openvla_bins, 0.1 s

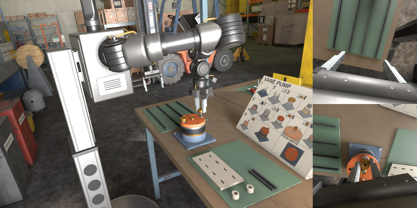R 220 26 1051, 11 92 37, 67 21 -72, 28. L -14 -111 1454, 20 97 14, -92 23 -30, 110. Base. Camera 575, -11 -92 -37

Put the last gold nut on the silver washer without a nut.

128 130 129 128 128 128 0 128 128 128 128 128 128 255 128 128 128
